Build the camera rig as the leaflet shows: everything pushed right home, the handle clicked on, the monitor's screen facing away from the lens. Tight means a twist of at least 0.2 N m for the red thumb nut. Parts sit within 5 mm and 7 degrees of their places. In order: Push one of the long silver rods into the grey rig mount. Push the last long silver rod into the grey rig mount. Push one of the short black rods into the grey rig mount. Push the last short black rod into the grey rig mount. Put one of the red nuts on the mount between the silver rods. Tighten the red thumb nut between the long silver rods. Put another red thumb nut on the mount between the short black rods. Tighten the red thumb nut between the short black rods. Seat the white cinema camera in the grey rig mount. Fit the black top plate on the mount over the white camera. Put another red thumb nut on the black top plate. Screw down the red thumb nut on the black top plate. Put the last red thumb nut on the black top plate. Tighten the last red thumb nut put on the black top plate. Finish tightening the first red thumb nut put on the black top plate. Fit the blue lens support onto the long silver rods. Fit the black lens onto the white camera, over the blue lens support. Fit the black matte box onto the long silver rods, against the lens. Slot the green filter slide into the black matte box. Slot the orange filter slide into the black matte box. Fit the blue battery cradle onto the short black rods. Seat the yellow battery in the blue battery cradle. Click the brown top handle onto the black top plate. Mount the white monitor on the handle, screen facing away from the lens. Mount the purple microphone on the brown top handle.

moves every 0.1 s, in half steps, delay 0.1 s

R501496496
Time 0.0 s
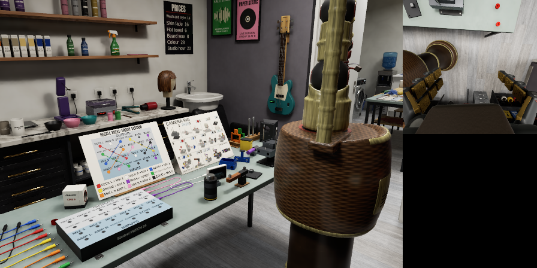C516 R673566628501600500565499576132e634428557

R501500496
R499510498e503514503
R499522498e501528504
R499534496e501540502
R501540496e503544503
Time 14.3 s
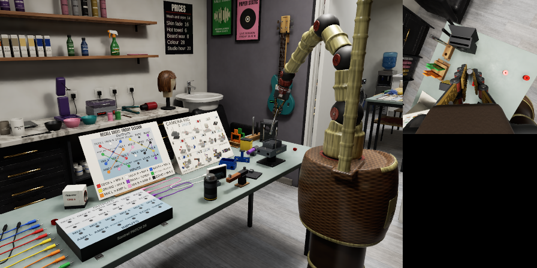C516 R622600722490592538593522471014e643475609

B496436500
B496437500
B496438500
B496438500
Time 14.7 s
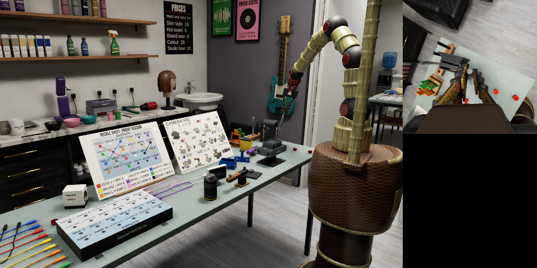C516 R641601742490592538593522471014e663475629

B496439500
B497441500
B497444500
B497447500
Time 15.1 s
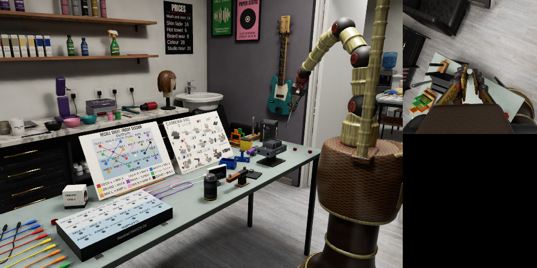C516 R659600761490592538593522471014e681475648

B497450500
B497453500
B497457500
B497461500
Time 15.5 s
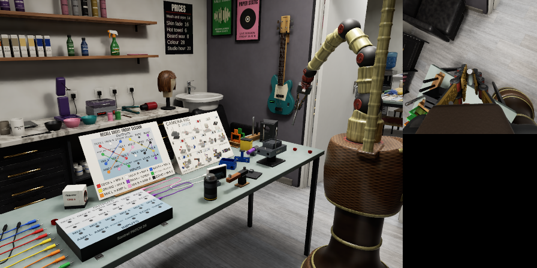C516 R676600778490592538593522471014e700475667

B498465500
B498470501
B499475501
B499481500
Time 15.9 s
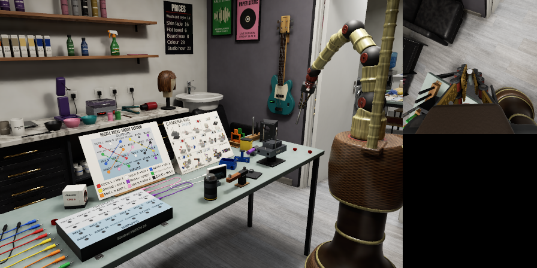C516 R684601787490592538593522471014e707475675

B499486500
B499491500
hold
hold
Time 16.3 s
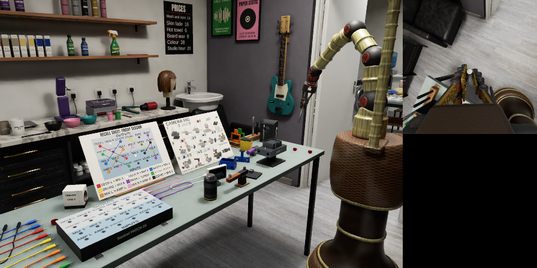C516 R688600790490592538593522471014e712475680

hold
hold
hold
R497502488497500503500
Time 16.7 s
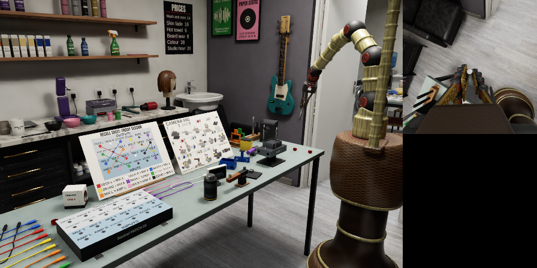C516 R687600790491592538593522471014e712475680

R487506475493502506500
R477514457488504510500
R468522440483504513500
R461532428476506517500
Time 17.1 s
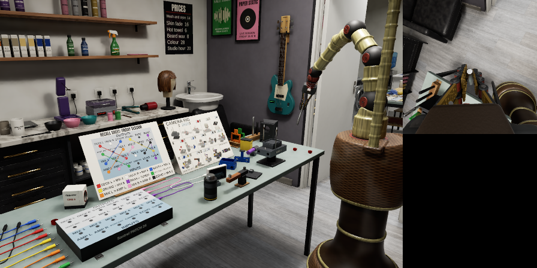C516 R684603784486594532591524467014e712475679

R456538417473508520500
R453540414471508521500
R452538412468508519500
R452540412468508519500
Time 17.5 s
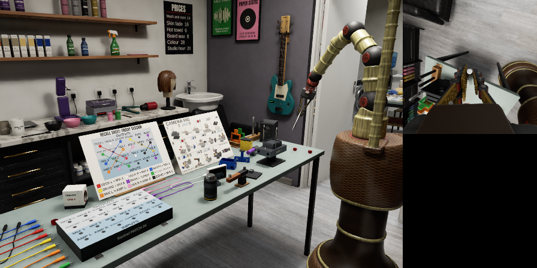C516 R674612767475596514585529456014e711476680

R452540412468508519500
R452538412468508518500
R454540411465506516500
R454540411465506516500
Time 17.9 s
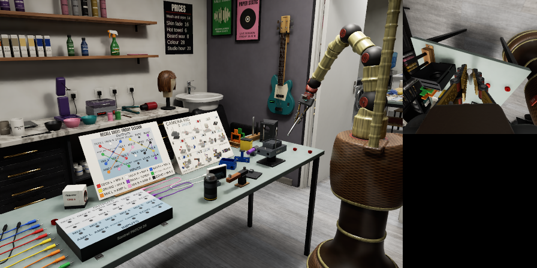C516 R664622748463593493579527445014e709479683

R452538412466508514500
R454538411466508512500
R454538411466506512500
R454538413464506512500
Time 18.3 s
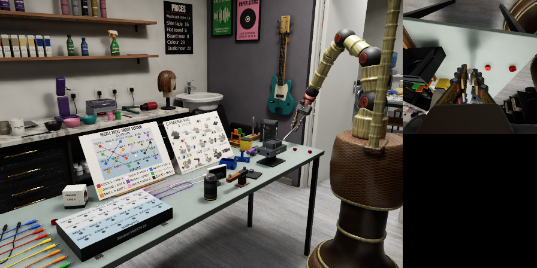C516 R654631729454585472573518435014e705485689

R454536418466506512500
R458530425469504509500
R460524432471504508500
R466514445477504507500
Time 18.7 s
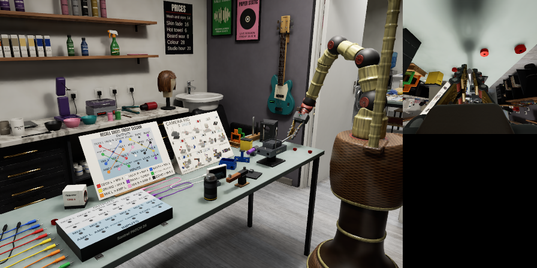C516 R644639712448573455570507429014e699494696

R473508458483502505500
R482502472488500503500
R489498484492500502500
R494496493
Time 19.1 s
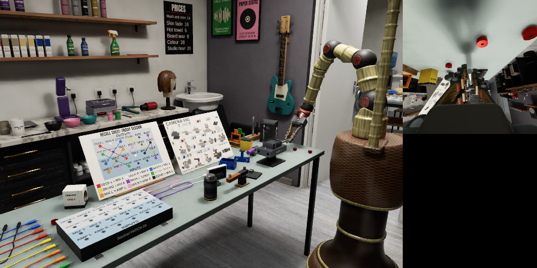C516 R639641704445565448569500428014e694500700

hold
hold
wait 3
R502498499
hold
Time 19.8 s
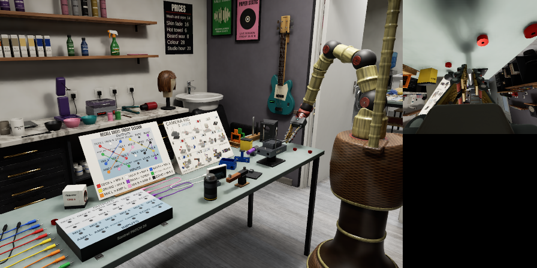C516 R638641704445565447569500428014e694501700

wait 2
R501496496
R499496490500502500500
R498496486
R498496486
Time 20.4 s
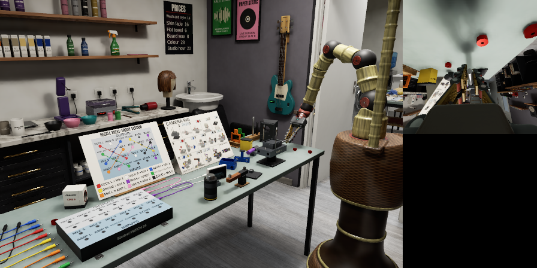C516 R638641704445565447569500427014e694500700

R495496489
R493496491
R493498491
R493498490
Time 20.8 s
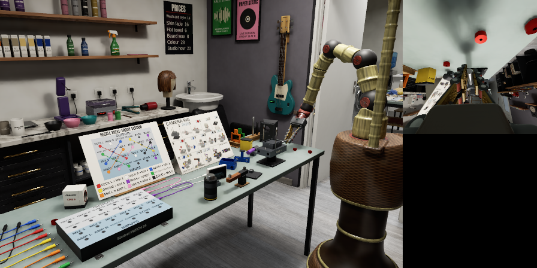C516 R637641701445565448569500427014e693500698

R493496490
R493496490
R493496490
R493498490
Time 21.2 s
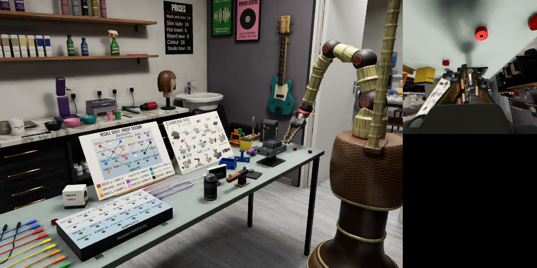C516 R635641700445565448569500427014e692500698

R490498488
R488498487
R487498485
R487498483
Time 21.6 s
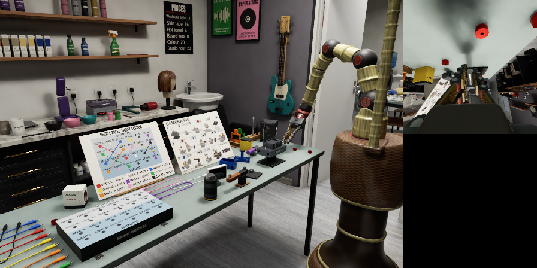C516 R634641699445565448569500427014e691499697

R487498483
R487498483
R487498483
R487498483
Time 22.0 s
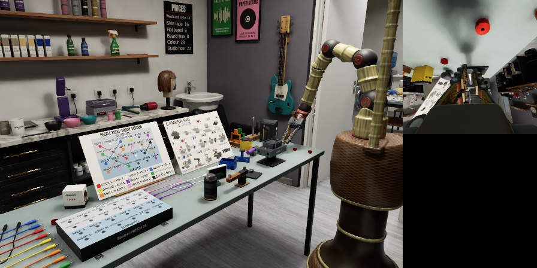C516 R632641697445565448569500427014e689499696

R487498483
R487500483
R487500483
R487498483
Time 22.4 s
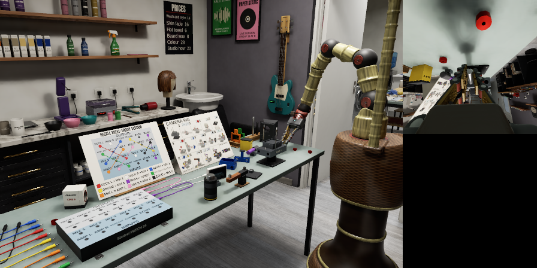C516 R631641695445565448569500427014e688499695

R487498483
R487498483
R487498483
R487498485
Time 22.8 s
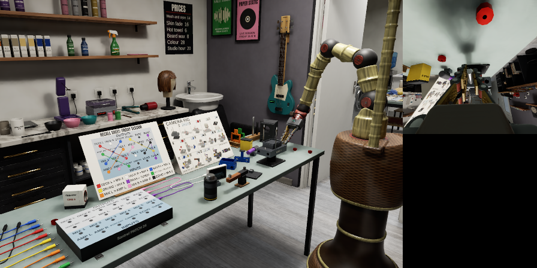C516 R629641694445565448569500427014e687499694

R487500485
R487500483
R487498485
hold
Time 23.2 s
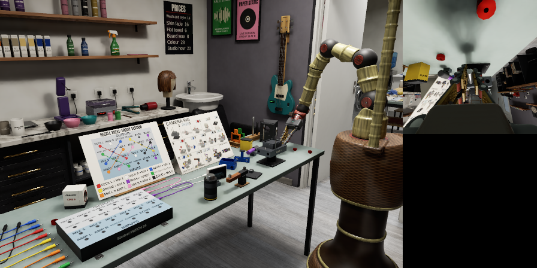C516 R627641692445565448569500427014e686499693

R501498498
hold
hold
hold
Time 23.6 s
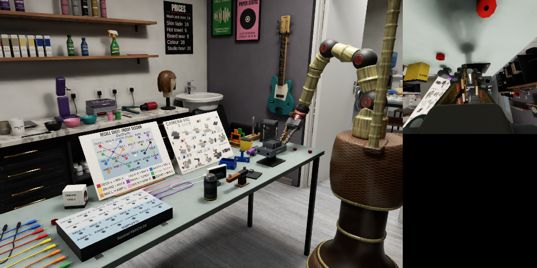C516 R627641692445565448569500427014e686499693

hold
hold
R499498496500500500518
hold
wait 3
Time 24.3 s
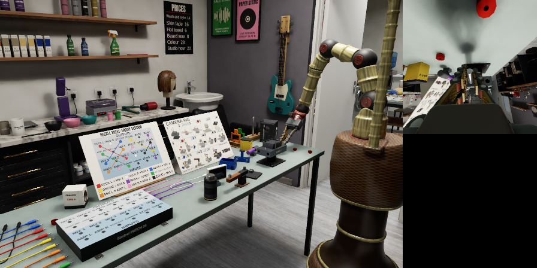C516 R627641692445565448569500427014e686499693

hold
hold
hold
hold
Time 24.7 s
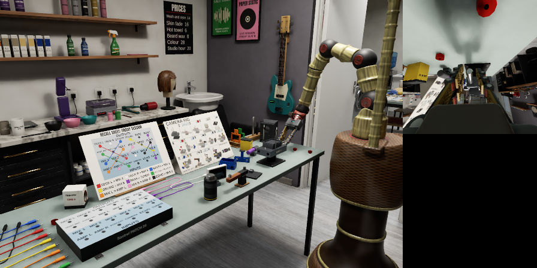C516 R627642691445565448569500427032e686499693

hold
R507492502
R513486509
R519476515
R524470520499500498500
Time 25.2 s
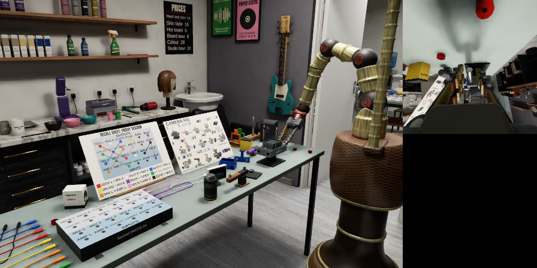C516 R628640693445565448568500427032e687498693

R529464529501500498500
R527460536503500497506
R512458542510498491500
R494462545516498485500
